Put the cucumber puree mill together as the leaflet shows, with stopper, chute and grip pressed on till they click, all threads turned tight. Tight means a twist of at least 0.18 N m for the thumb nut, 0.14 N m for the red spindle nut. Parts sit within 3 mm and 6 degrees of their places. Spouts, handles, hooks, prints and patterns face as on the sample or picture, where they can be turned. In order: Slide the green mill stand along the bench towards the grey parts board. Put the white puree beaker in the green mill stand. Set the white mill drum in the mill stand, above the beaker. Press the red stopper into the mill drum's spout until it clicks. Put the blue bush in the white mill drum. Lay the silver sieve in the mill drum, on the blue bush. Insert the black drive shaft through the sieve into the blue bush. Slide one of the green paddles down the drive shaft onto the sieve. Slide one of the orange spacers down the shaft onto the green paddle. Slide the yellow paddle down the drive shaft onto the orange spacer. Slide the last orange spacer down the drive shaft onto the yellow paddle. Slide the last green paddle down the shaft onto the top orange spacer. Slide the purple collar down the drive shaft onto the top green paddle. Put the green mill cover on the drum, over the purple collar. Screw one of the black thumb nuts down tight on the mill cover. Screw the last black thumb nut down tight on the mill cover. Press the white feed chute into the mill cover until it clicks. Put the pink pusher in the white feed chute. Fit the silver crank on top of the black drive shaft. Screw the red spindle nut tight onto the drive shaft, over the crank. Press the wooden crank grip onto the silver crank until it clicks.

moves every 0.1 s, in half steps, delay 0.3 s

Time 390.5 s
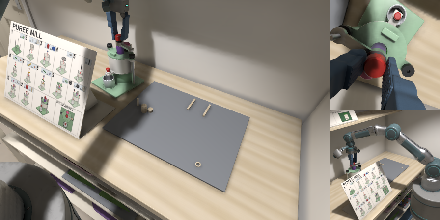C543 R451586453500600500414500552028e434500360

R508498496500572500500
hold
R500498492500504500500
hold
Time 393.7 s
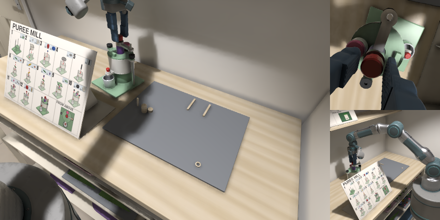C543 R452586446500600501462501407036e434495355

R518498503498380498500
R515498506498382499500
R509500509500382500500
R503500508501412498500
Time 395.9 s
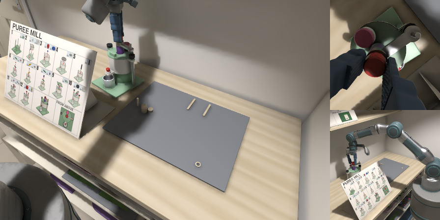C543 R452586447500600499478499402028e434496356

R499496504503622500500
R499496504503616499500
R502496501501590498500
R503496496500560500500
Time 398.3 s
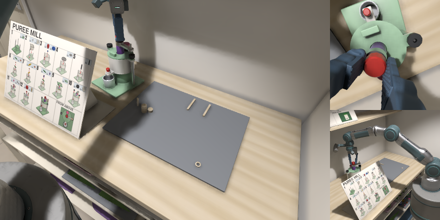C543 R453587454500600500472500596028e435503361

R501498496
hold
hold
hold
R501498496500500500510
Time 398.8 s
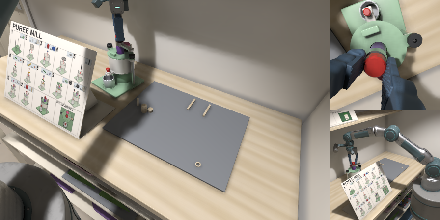C543 R453587454500600500472500596028e435503362

R501498496500500500507
hold
hold
R499496496500490500500
R492492493500448500500
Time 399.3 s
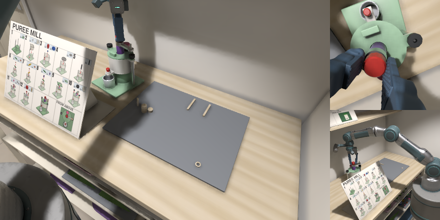C543 R453587454500600500472500596036e435504362

R483490488500404500500
R484490483500384500500
R489494482500380500500
R495498481500380500500
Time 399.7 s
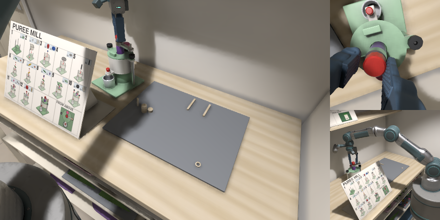C543 R452586454500600500448500586035e434502361

R497498481500382500500
R501498481500382500500
R503496480498380500500
R508498481498380500500
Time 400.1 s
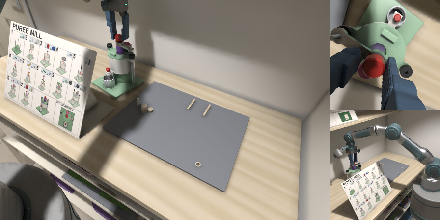C543 R450586450501600500401500514035e433498358

R512496483498382499500
R514496485498382499500
R515496490500380500500
R517498493500380500500
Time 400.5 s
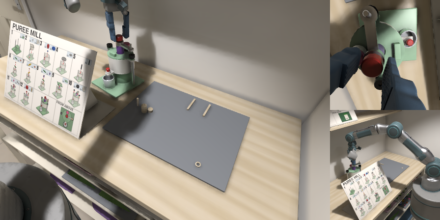C543 R451586447500600500426500432035e433495356

R519498495499382498500
R518498499500382498500
R515498505500382498500
R511498509501380498500
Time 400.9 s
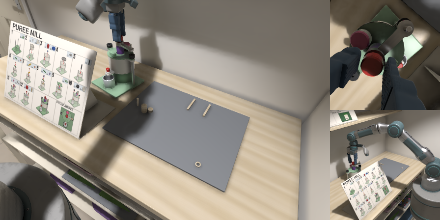C543 R454586446499600500506500400035e435495355

R506500509498392499500
R503500506500434500500
R500500500502478499483
hold
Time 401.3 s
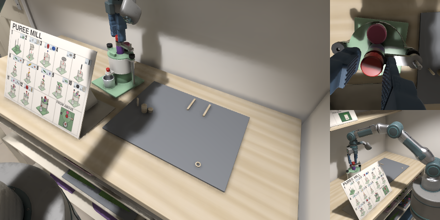C543 R457586448499600500580501440035e437498357

hold
R501496497
hold
hold
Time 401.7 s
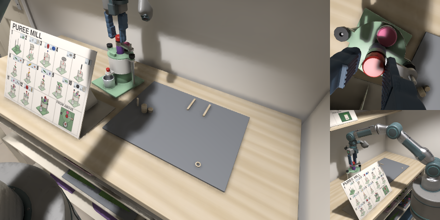C543 R457586448500600500590500456031e436498357

hold
hold
R498496492501548502500
R495496489501598502500
R492496488501620502500
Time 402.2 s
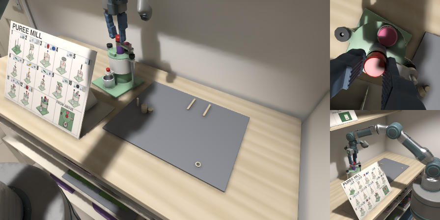C543 R457586448500600500590500456028e436498357

R490496490501620501500
R491496492502620501500
R491496495501622503500
R490496497502622502500
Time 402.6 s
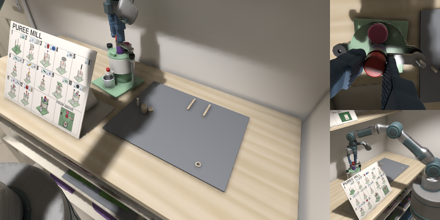C543 R455586447501600500543499410028e435496356

R492496499502622502500
R494496502503622501500
R497496502503616501500
R500496500503588500500
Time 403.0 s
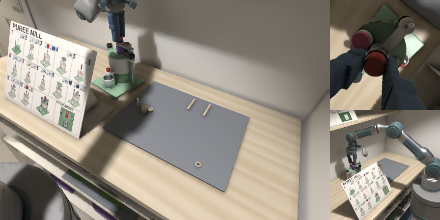C543 R452586447500600499458499409028e434497357

R502496497503560499500
R503496495501546498500
R502496494501542498500
R504496495501542498500
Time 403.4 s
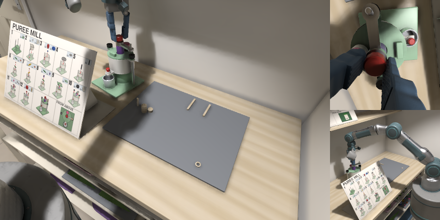C543 R450587450500600500408500460028e433497358

R503496495500542498500
R503496494500542498500
R505496492500542500500
R504496494500542500500
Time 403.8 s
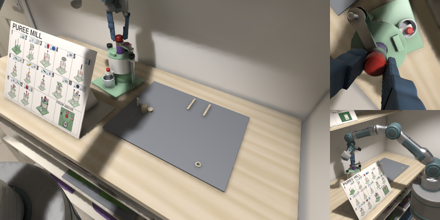C543 R450587451500600500401500489028e433498358

R504496494498542498500
R503496493498542498500
R503496493500548500500
R505496496500574500500
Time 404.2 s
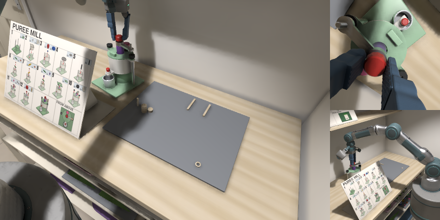C543 R450587452500600501402500518028e433499359

R508496499498604501500
R511496498498620501500
R510496496500614500500
R507496493500572500500
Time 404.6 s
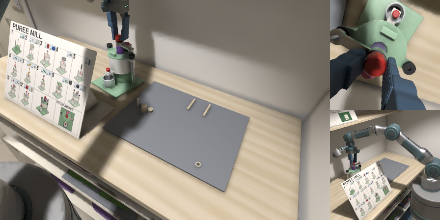C543 R451587453500600500419500559028e434501360

R501496492500528500500
hold
hold
R499496496500500500500
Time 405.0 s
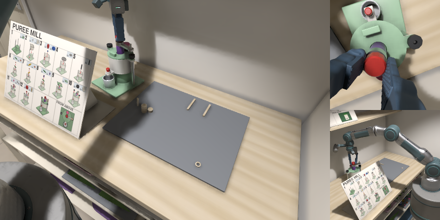C543 R453587454500600500471500596028e435502361

hold
hold
hold
R501498496
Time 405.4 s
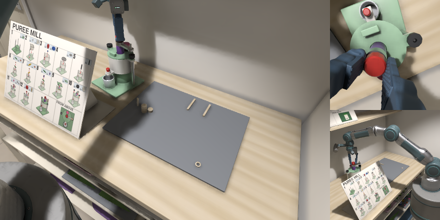C543 R453587454500600500472500596028e435503361

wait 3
R501498496500500500510
R501498496500500500507
hold
R493494494500470500500
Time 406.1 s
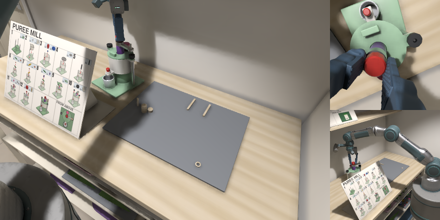C543 R453587454500600500472500596028e435503362

R484492489500424500500
R478490483500390500500
R483492481500380500500
R492496482500380500500
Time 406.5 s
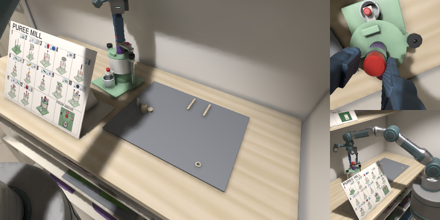C543 R452587454500600500457500590036e434502361

R498498482500382500500
R499498481500382500500
R501496480500380498500
R506496480498380498500
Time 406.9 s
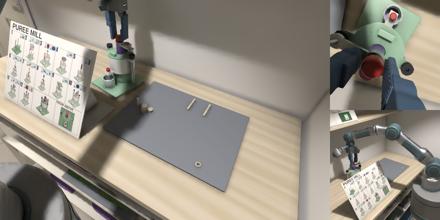C543 R449586451500600500403500525036e433498358

R510498482498382499500
R514498485497382501500
R515496487500380500500
R515496490500380500500
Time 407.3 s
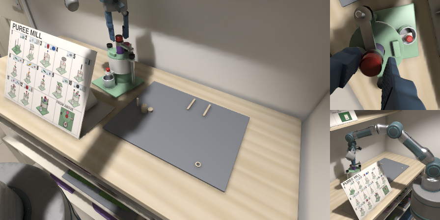C543 R450586447501600501419501441036e433495356

R517498493499382498500
R518498499500382498500
R518498501500382498500
R515498506501380498500
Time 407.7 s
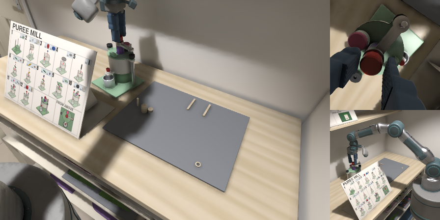C543 R453586446499600501495501400036e435495355

R510500510499380497500
R503500508499412499500
R500498503500460500482
hold
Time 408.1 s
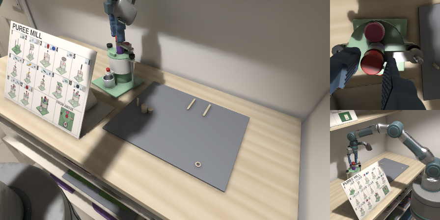C543 R456586447499600500574501433036e436497357

hold
hold
hold
hold
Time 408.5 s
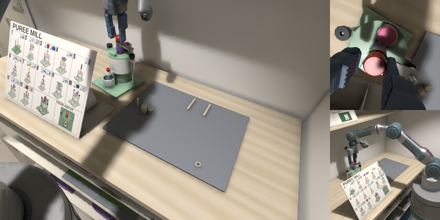C543 R457586448500600500590500457029e436498358

R496496493503548501500
R492498488503598501500
R489498488501618502500
R490496490500618503500
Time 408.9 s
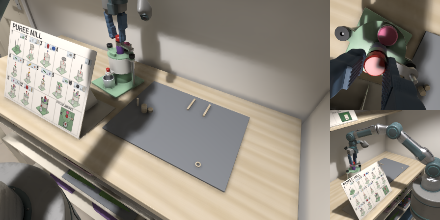C543 R456586448500600499588500453028e436498357

R489496491501620503500
R489498494501620503500
R490496495502620502500
R490496497502620502500
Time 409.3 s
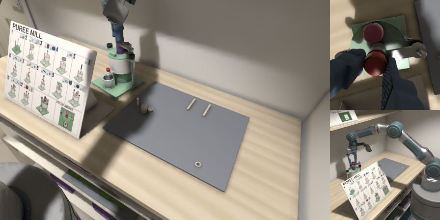C543 R454586447501600500522500402028e434496356

R491498499503620503500
R494496499503614501500
R497496497503588500500
R499498494502558501500
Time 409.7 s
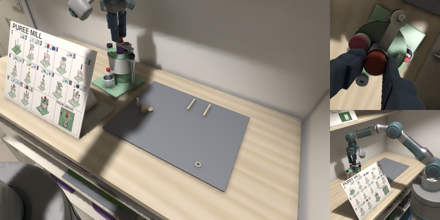C543 R451586448501600499438500421028e433497357

R500496491500544500500
R499496491499542497500
R500496494500486500500
hold
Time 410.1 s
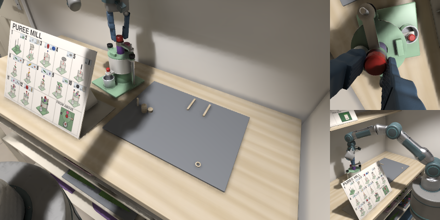C543 R450587450499600501405500467028e433497357

hold
hold
hold
R499496496500516500500
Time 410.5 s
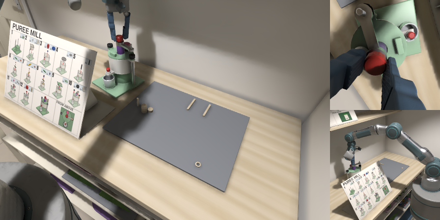C543 R450587450499600501406499465028e433498358

R499496497500528500500
R499496497500522500500
hold
hold
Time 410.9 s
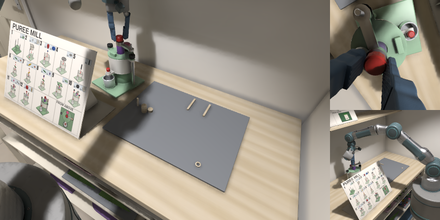C543 R450587450499600501403500475028e433498358

R499496496500516500500
R498496498500532500500
R500496500500538500500
R500496498500536500500
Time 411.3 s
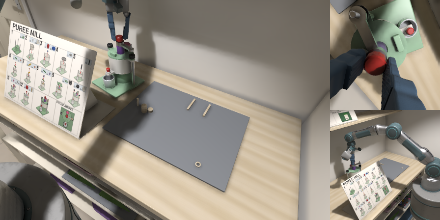C543 R450587451499600501401499483028e433498358

R500496496500524500500
hold
R498496494
hold
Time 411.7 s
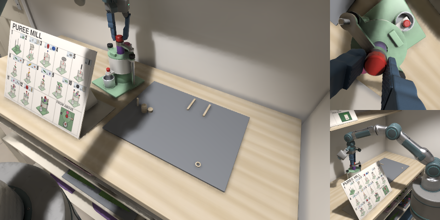C543 R450587451500600501400500507028e433499359

R500496494500508500500
R500496498500546500500
R504496502500586500500
R507496503500604500500
R507496501500608500500
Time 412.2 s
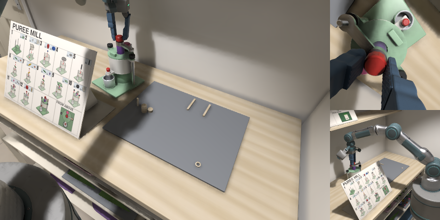C543 R450587452500600501401500514028e433499359

R509496499500610500500
R508496497500604500500
R503496495500566500500
hold
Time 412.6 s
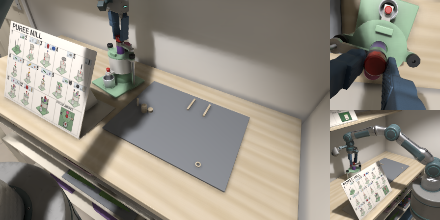C543 R452587454501600501438500578028e434502361

hold
hold
R499496496500500500500
hold
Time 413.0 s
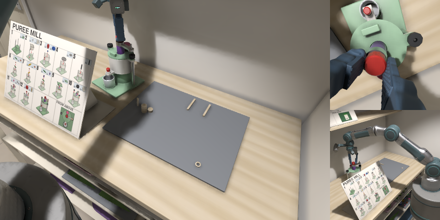C543 R454587454501600501472500596028e435502361

hold
hold
R501498496
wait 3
R501498496500500500510
R501498496500500500507
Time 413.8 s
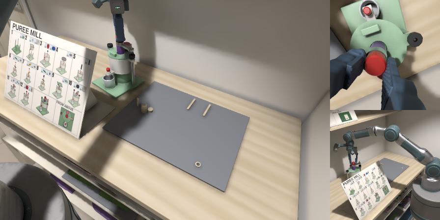C543 R454587454501600501472500596028e435503361

hold
hold
R497496495500488500500
R488492492499446502500
R478488491499404502500
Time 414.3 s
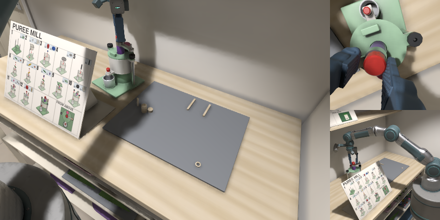C543 R454587454501600501472500596035e435503361

R478490485500384500500
R485494484498380499500
R494496481497380500500
R499498480498380501500
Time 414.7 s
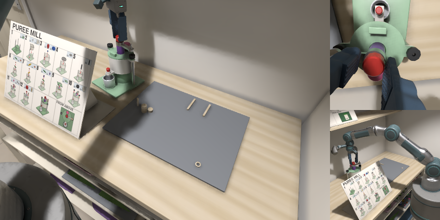C543 R450586453501600501424500565035e433501360

R503498479498382500500
R503496480500382500500
R508496481500380500500
R512498483498380499500
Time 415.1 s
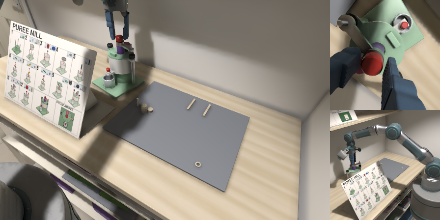C543 R450586449500600500402500481035e433498358

R515496486498382499500
R515496490499382498500
R516496491499380498500
R517498495499380498500
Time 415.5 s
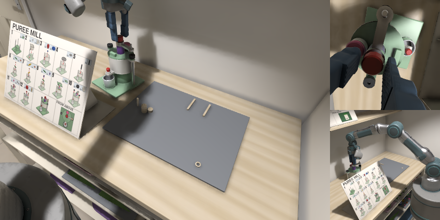C543 R452586447500600500452500412035e434495356

R518498501500382500500
R515498505500382500500
R511500509501380498500
R506500509500392497500
